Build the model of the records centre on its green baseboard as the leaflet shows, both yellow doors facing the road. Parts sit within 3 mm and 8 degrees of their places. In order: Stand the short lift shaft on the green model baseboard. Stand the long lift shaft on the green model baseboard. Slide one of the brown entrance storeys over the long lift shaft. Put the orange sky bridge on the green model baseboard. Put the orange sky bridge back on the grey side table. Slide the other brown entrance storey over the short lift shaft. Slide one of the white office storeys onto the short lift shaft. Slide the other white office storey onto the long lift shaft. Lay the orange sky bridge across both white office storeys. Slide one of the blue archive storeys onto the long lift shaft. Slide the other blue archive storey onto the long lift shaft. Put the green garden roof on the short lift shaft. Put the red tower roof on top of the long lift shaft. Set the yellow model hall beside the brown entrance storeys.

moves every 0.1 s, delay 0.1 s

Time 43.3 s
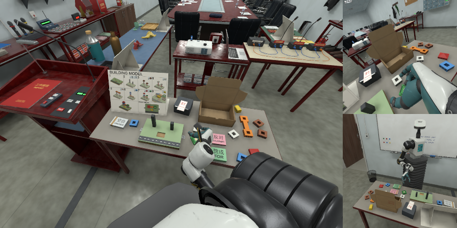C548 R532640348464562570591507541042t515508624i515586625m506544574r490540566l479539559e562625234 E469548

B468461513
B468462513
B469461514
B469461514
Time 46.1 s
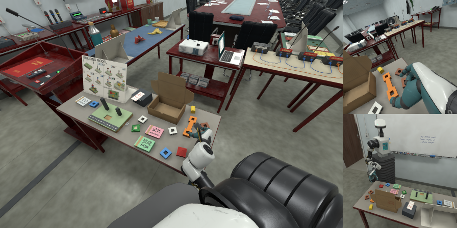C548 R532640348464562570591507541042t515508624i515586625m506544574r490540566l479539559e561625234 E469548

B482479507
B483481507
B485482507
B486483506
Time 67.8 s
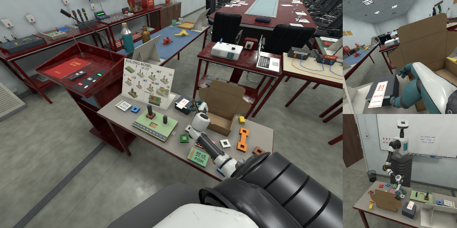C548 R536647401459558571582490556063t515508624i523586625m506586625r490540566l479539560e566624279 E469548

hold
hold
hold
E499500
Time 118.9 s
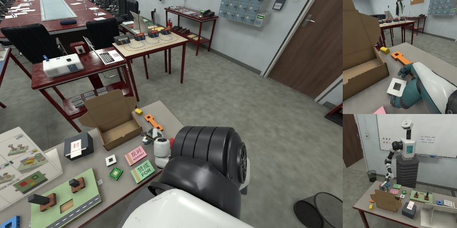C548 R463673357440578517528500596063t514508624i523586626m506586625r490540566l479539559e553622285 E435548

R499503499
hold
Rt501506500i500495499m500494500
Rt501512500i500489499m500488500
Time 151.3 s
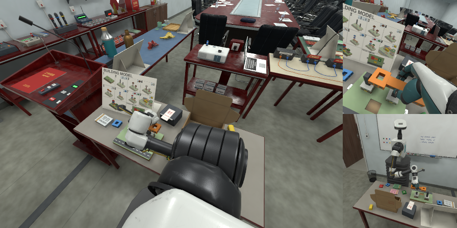C548 R464637358470594515544499590022t515530624i524566625m507567625r490543556l478541551e535626299 E435548

R483501508
R477502511500500499500
R476503511
R481504509501499499500
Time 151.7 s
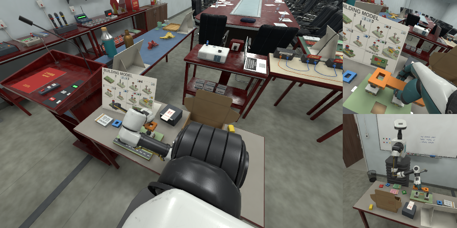C548 R457638362471594515544499590022t515530624i524566625m507567625r490543556l478541551e526628299 E435548

R488506505
R495507502
R498508500
R499509499
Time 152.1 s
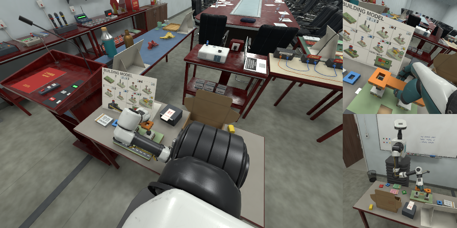C548 R452640364471595515543498590022t515530624i524566625m507567625r490543556l478541551e519629298 E435548

R499510499
R500516499
R501522499
R500520498
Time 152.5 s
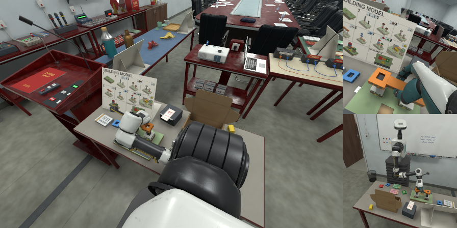C548 R452646364471595515543498590022t515530624i524566625m507567625r490543556l478541551e520629296 E435548

R499514498500501500500
R499512499
R500512500500500500500
R501516499
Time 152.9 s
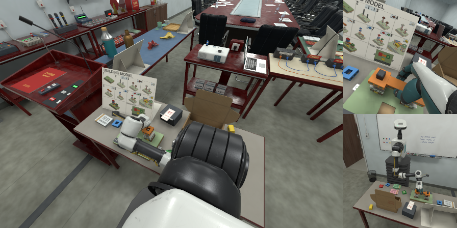C548 R452652364471595515544498590022t515530624i524566625m507567625r490543556l478541551e521630293 E435548

R501519499
R500514499
R499506499
hold
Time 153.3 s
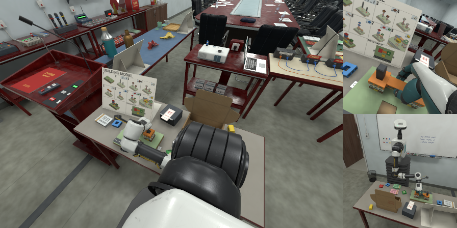C548 R452659364471595515543498590022t515530624i524566625m507567625r490543556l478541551e522630291 E435548

R500501499
R500501499
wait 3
R499501499500501500500t503525490i498485495m499489495
Rt501509498i499495499m500496499
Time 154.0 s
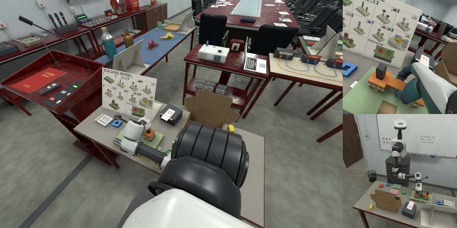C548 R452659364471595515543499590022t515530624i524566625m507567625r490543556l478541551e522630291 E435548

Rt500499500i500501500m500501500
Rt500497500i500503500m500503500
Rt500496500i500505500m500505500
Rt500492500i500507500m500507500r500498504l500500503
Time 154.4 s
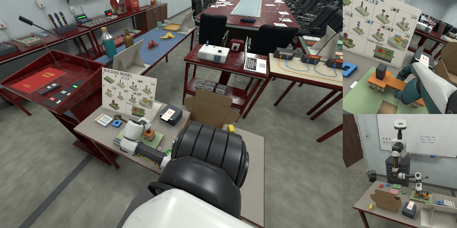C548 R452659364471595515544499590026t515527624i524568625m507569625r490543556l478541551e522630291 E435548

Ri500504500m500503500r500499503l500499503
R500499499t500496500i500501500r500498507l501497504
R501491498l501498505
R502483498t500493500i500506500m500506500r500500504l500500503
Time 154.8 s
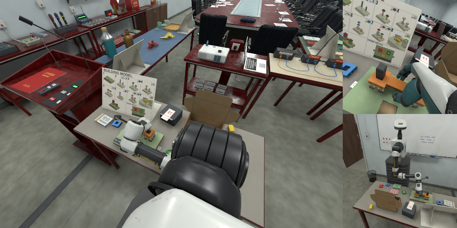C548 R452659364471595515544499590038t515520624i524574625m507574625r490542559l478541554e522630291 E435548

R499478499502500499500t500488500i500512500m500512500r500500502l500500503
R494476502503500498500r500500502
R481479508504499496500
R469484515505497494500
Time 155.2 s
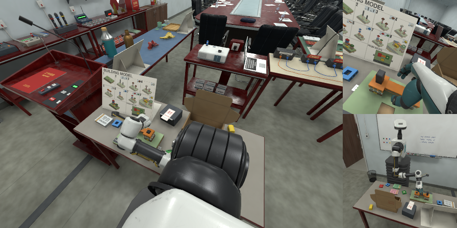C548 R452651364472594517544497590055t515512624i524582625m507582625r490541564l478539558e519630293 E435548

R458491520504495493500
R452498522504493492500
R449505524504491493500
R452512524504492496500
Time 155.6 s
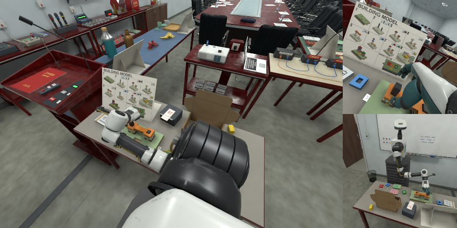C548 R439645371479595521539488591062t515508624i524585625m507585625r490541565l479539559e499628296 E435548

R458519522503496504500
R464524518502500512500
R471527514501502517500
R478528511500502520500
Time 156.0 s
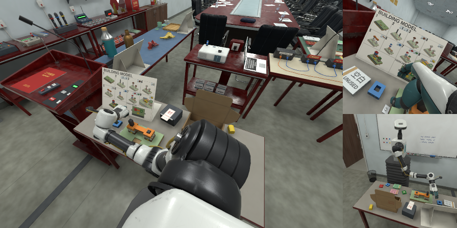C548 R417653382476594524531484594062t515508624i524585625m507585625r490541566l479539559e485623299 E435548

R484528509499502520500
R489528507499502519500
R493524504499501515500
R496519501499500510500
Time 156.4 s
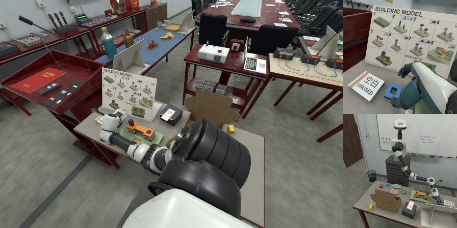C548 R408663387453585524537494593062t515508624i524585625m507585625r490541566l479539559e484622301 E435548

R498511500499499506500
R500505500
R501502500500500501500
hold
